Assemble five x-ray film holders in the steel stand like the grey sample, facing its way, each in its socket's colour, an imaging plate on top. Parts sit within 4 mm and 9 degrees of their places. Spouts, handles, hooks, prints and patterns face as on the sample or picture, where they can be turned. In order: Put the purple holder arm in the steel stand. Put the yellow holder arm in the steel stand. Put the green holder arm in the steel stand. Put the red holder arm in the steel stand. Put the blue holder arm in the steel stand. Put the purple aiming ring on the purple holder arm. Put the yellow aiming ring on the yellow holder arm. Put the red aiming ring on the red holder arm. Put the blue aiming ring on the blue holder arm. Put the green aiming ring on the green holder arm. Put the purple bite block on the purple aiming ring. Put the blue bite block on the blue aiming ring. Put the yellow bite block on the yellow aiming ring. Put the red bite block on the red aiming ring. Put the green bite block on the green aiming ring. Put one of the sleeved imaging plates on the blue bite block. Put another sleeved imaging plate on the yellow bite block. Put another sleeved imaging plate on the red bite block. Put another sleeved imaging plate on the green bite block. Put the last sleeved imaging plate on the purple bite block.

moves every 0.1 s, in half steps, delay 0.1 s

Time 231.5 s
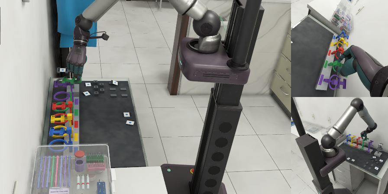C533 R447709593494600500499500400006t515531624i516558625m507545563r490543556l478542551e507593620

R467522462498474500500
R483534479
R494536493
hold
R500508502500500502500
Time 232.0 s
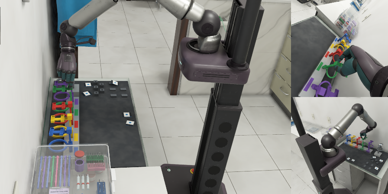C533 R440715585494600498517499401006t515531624i516558625m507545563r490543556l478542551e500604615

hold
hold
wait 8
R503498503
hold
hold
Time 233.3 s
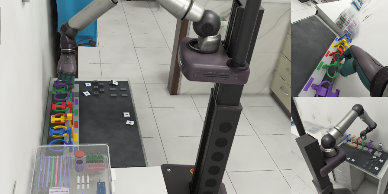C533 R440716586494600498517499401006t515531624i516558625m507545563r490543556l478542551e500605615

R502502502497498495500
R505504503496498491500
R503510503496498491500
R505512503
R504514501
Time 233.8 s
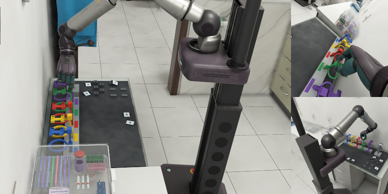C533 R440717586498600496518497402006t515531624i516558625m507545563r490543556l478542551e498607616

R504516501498500502500
R504518501499500504500
R505522503499500506500t502516495i503483493
R507526503499500506500e497512513
R507528503499500506500
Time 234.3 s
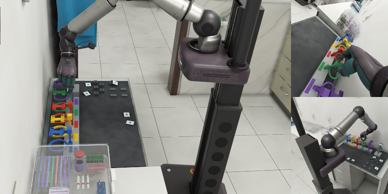C533 R440720586496600495518496402006t515531624i516558625m507545563r490543556l478542551e498609616

R507524503499500504500
hold
R504514501
hold
hold
R504504501t501512497i502487496
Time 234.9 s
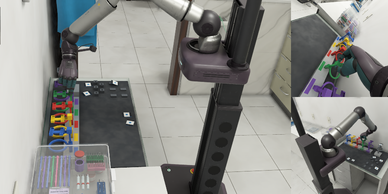C533 R440722586493600495518496402006t516531624i516558625m507545563r490543556l478542551e498610618

R504500501t500504499i500496499
R502498502t500499500i500501500
R502500502t500497500i500503500
Rt500495500i500505500
Rt500487500i499515500m500498503r500498503l501499504
Rt500491500m500499503r500499503l500499503
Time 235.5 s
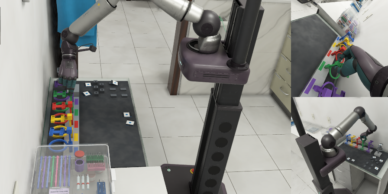C533 R440723586494600495518496402011t515527624i516562625m507545563r490543556l478542551e498610618

Ri500509500m500499507r500498507l501498506
Ri500502500m500499507r500500504l500500503
R502486502m500500506r500500504l500501503
R502464502m500500504r500500502l500500502
R502444502r500500502
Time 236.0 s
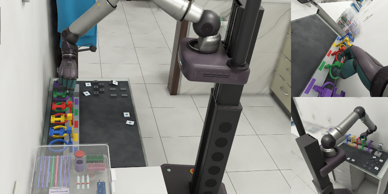C533 R441722586494600495518496402025t515518624i515575625m507543572r490541563l478540557e498610618

R502434502
R502444502r500499501l501500501
R502466500r500499501
R502486500l501499501
Rr500500501
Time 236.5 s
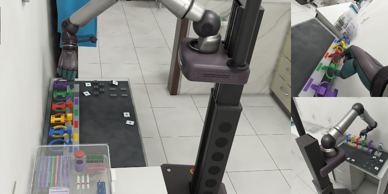C533 R441711586494600495518496402025t515518624i515575625m507543574r490540565l478540559e501602617

hold
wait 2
Rt500497501i500505501
Rt500488502i500515502
Rt500478501i500524500
Rt500475498i500524497
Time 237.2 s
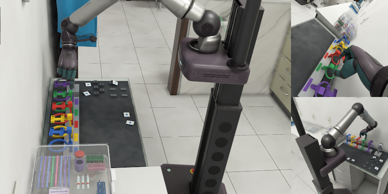C533 R441711586494600495518496402033t515514625i515581627m507543574r490540566l479539560e501602617

Rt500482497
hold
hold
hold
hold
hold
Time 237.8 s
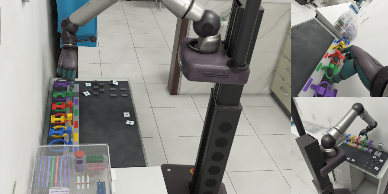C533 R441711586494600495518496402071t515488623i515605624m507543574r490540566l479539560e501602617

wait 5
R513492501500496500500t500506501i500494501
R523490501500490502500t500516501i500483499
R547504500498476502500t500516498i500484497e506490509
R569526497499464504500t500513493i500486489e502498510
R583542496499458504500t500512485i501488484e498502500
R589548497499454504500t501510486i502490488e496504482
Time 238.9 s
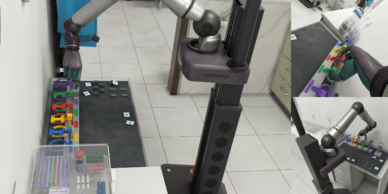C533 R447712586493600494529496404043t515506621i515585620m507543574r490540566l479539560e502600618

R589550497499454504500t501508490i501497494e495506477
R589552497499452504500i500498499e493508469
R589552497499454504500t500503498e494510462
R589552497499454504500t500503499i500498499r500500499e492512463
R591552496498454502500t500505499i501496498m500500498r500500498l500501498e493514457
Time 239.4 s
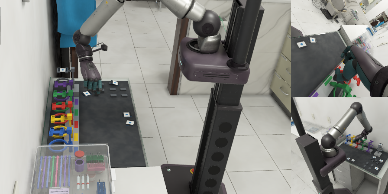C533 R465723585492599490559497420026t516518607i516575608m507543574r490540566l479539560e502601613

R589550497498454502500t500501500i500499500m500501500r501500500l500501500e492516455
R589552497498454502500i500501501m500500501r500500501l500500501e494518444
R589550497497452503500e494520444
R589550497497452503500t500499500e497524437
R590552499497454503500e497524441
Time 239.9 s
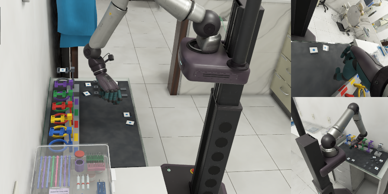C533 R484734584493599486583498444024t516520606i516574608m507543574r490540566l479539560e500604603

R589552497497454503500e498526443
R587550497497454503500e499530439
R578550499497460503500e498532445
R564548500498468502500e497534458
R541550501498478502500
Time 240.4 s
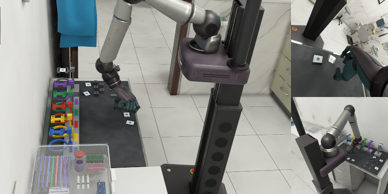C533 R502745583497598482597499475024t516520606i517575608m507543575r490540566l479539560e500610591

R523548501
R508534500
hold
hold
R502500502
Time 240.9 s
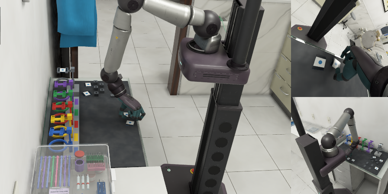C533 R508754582497598481599500485024t516520606i517575608m507543575r490540566l479539560e498617588

hold
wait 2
R500510500
R500520500500502500500
R500526500
R500524500
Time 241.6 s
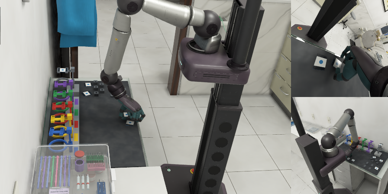C533 R508756582497598481599500484024t516520606i517575608m507543575r490540566l479539560e498618587

R500518502
hold
R500504502500500502500
hold
hold
hold
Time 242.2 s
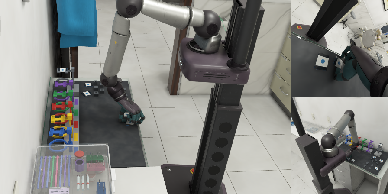C533 R508759582498598481599499484024t516520606i517574606m507543575r490540566l479539560e497621587

Rt500504500i500496501
hold
R498502502
Rt501503500i501496501
hold
hold
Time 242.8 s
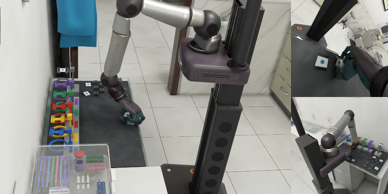C533 R508759582498598481599499484019t516524606i517573607m507543575r490540566l479539560e497621587

Rt500502500i500496501
Ri500495501
Rt500502500i500498500
Rt500498500l500500499
Rt500501499i500496499m500500498r500500498l500500498
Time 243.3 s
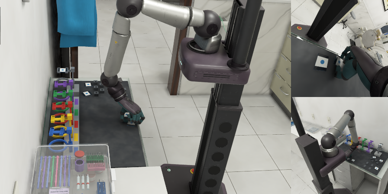C533 R508758582498598481599499484016t517527606i517572607m507543575r490540566l479539560e497621587

Rt500504498i501493498m500500497r500500497l501500497
Rt500506498i501492498m500500497r500500497
Rm500500497r500500497l501501497
Rm500500497r500500497
Rm500500497r500500497l500500498
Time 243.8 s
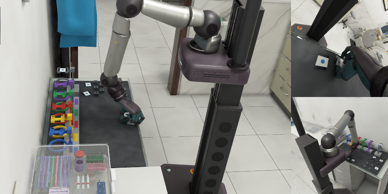C533 R508759582497598481599499484016t517526606i517571606m507543571r490540563l479539557e497621587

Rt501506498m500500497r500500497l500500498
Rm500500497l500500498
R498500502m500500497r500501497l500501498
R498492502
R498482502m500501497l500501498
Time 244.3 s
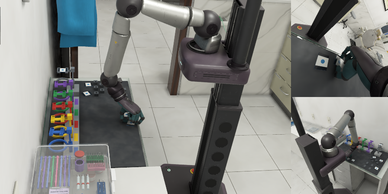C533 R508759582497598481599500484016t517526606i517571606m507543566r490540559l479540553e497621587

R495464495500504500500t500505499i501494499r500501499
R485450487500510500500t500503499i501496499l500501499
R466436468502522498500t499502499i500497499r499502499
R447430452502534498500m500500501r499501500l500500501e518448500
R432424441503542497500t500503499e520448500
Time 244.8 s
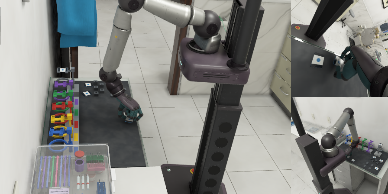C533 R505751580496598482598500478017t517526606i517570607m507544563r490542557l478542551e499615587

R429422436503546497500m500500502r500500501e520450500
R428422434503546497500
R428422434502546498500
R426424434502546498500
R424428435502546498500
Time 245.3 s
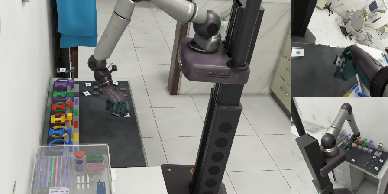C533 R490735566493599487586499448017t517526606i517570607m507544565r490542557l478541552e504604586

R424436433502544498500i500496499
R423444431502544498500
R421454429502546498500
R418464426502546498500
R416474424501546496500
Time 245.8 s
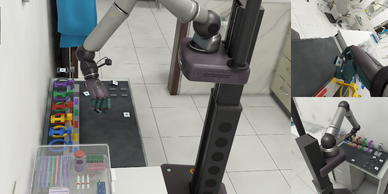C533 R473722552492599491564498423017t517525606i517570607m507544565r490542557l478541552e507600582

R414482423499546496500t500505499i501496499m500500499l501500500
R412492423499546496500t500505498i501495498r500501499l501500499
R409498422500546498500t500506498i501494498m500501498e487550476
R409502422500546498500t500507498i501493498
R411504421500544498500t500508497i501492497r500500499
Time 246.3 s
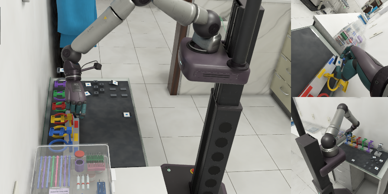C533 R454719535493600495534497406017t517526606i517570607m507545564r490543557l478541551e506607576

R422510431500540498500
R437518444500532498500t501508497
R460530466500520500500
R481538486
R495530497t500507498i501493498
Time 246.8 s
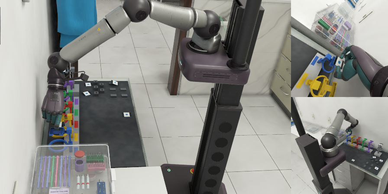C533 R438722521494600497508497400017t517526606i517570607m507545563r490543556l478541551e504620571

R500516502t500504499i501496499
hold
R502500502m500499501r500500501l500500501
hold
Rm500499502
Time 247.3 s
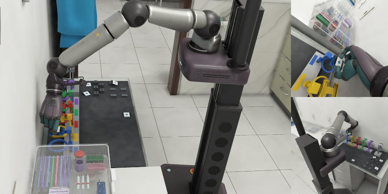C533 R437726520494600497507497400017t517526607i517570608m507545564r490543557l478541552e503623570

hold
hold
R502498502500502500500
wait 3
R503498505497500503500
R504498507493502504500
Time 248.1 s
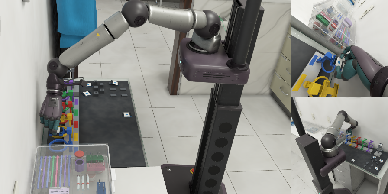C533 R437726520494600497506497400017t517526607i517570608m507544565r490543557l478541552e503623570

R502500508
hold
R500504502
R502504502
R504510501502500502500
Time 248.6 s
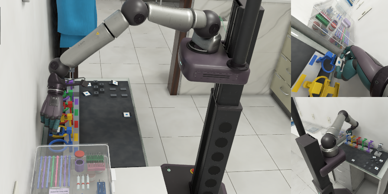C533 R437727521492600494505494400017t517526607i517570608m507544565r490543557l478541552e503622572

R504514501506500501500
R504518501
R504516499
R504512501i500496498
Rt501505499i501495498m500501499
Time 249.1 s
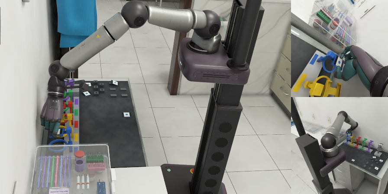C533 R437729520492600497505497400017t517526607i517570608m507544565r490543557l478541552e503624570

Ri501494498r500500499
Rt501506499i501493498m500501498l500500499
Rt501507498
R503506503t502508498i501492497
Rt502508498
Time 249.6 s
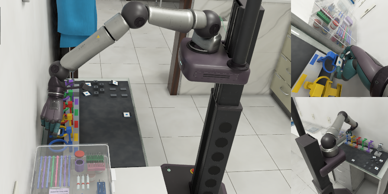C533 R437729520492600497505497400017t516526606i517570607m507545563r490543557l478541551e503625570

hold
Rr500501499
hold
R503504503t501504499i500496499
R501498504t500500501i500499500r500499501
R501496504t500498500i500502500
Rt500496501i500504500
Rt500496500
hold
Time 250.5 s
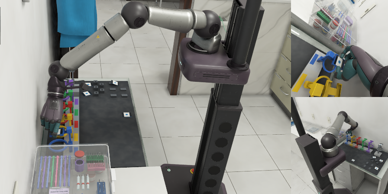C533 R437729520492600497506497400020t516524606i517572607m507545563r490542557l478541551e503625570

Rt500498499m500499505r500499504l501499504
Rt500498500i499500501m500500506l500499503
R502494502m500500506l501498506
R502474502m500500505r500498504
R505450505m500499504l501499504
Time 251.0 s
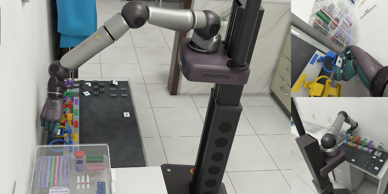C533 R437729520492600497505497400025t516520606i516574608m507545569r490541560l478540555e503624570

R518434515500500502500m500499504r500499503
R533436530r500500502e520420516
R559466555501498504500l500500501
R582500574r500501502
R597524587501496504500
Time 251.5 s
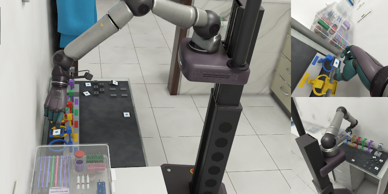C533 R441719524491600497506497400024t516520606i516574608m507544574r490540565l479539559e506611572

R602532590
R604534590501496504500
R604534592501496504500
R602536592
R598536593500496502500e490484566
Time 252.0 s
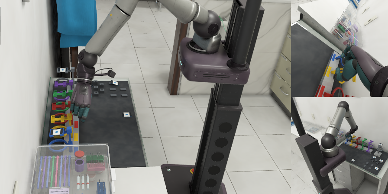C533 R462725543488599497508498400024t516520606i516574608m507544574r490541566l479539560e508599583

R595538596500496502500e484492569
R589538599501496504500
R586540602501496504500
R580544605501496504500
R575546609501496504500
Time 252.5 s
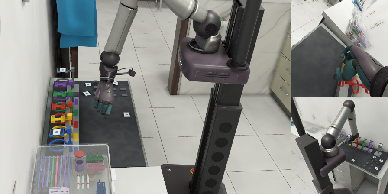C533 R481733563485599497510499401024t516520606i516574608m507544574r490541566l479539560e505597598

R571546611501496504500
R569548612501496504500
R565548611501496504500
R559548600501496504500
R547548584
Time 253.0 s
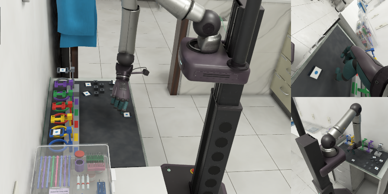C533 R496743586482598497513499401024t516520606i516574608m507544574r490541566l479539560e500605612

R532550554
R516548527500498500500
R506534509
R502518502
hold
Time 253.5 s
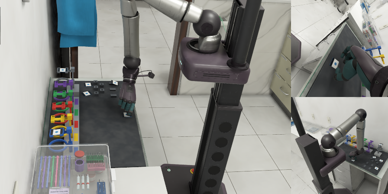C533 R502754598481598497515499401024t516520606i516574608m507544574r490541566l479539560e496615620

hold
hold
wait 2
R500508502
R498516502
R500524502
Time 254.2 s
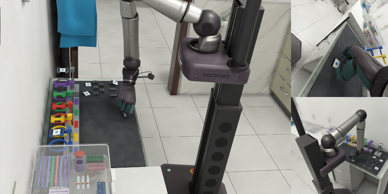C533 R502755598481598497515500401024t516520606i516574608m507544574r490541566l479539560e496616621

R500524502
hold
hold
R502502502502500502500
hold
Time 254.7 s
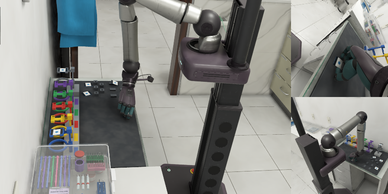C533 R502758598481598496515499401024t516520606i516574607m507544574r490541566l479539560e495620621

hold
Ri500501501
Rt500504500i500496501
hold
Ri500496501
Rt501503500i501495500
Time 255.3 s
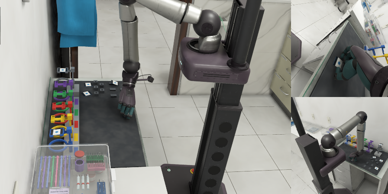C533 R502758597481598497515500401021t517522606i517573607m507544574r490541566l479539560e495620621

hold
Rt501502500i501495500
Rt500502500i500495501
Rt499498500i500500501
Rt499501499i500497499m500500499r500500499l500500499
Rt500506498i501493498m500500497r500500497l501500497
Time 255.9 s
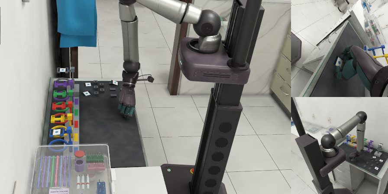C533 R502758597481598497515500401017t517524607i517570608m507544574r490541566l479539560e495620621

Rt501508497i502491497
Rt501507498m500500497r500500497l501501497
Rm500500497r500500497l501500497
R501502504500500500500i501492498m500500497l500500498
Rm500500497r499500497l500500498
